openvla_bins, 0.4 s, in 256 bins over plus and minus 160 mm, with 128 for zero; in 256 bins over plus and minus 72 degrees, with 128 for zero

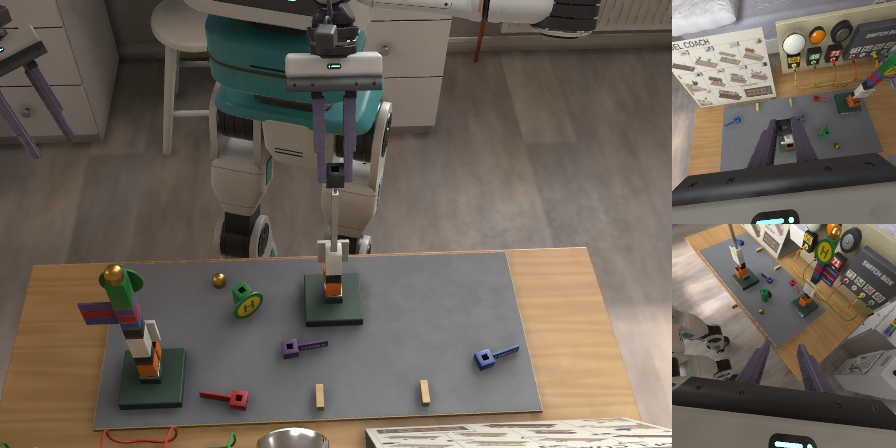R -448 -131 1189, 40 82 40, -69 56 -45, 50. L -1 -72 1074, 2 95 30, -100 3 -4, 25. Base. Camera 1148, 1 -62 -78

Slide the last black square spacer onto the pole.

128 128 128 128 128 128 100 128 131 131 128 128 128 31 128 128 128
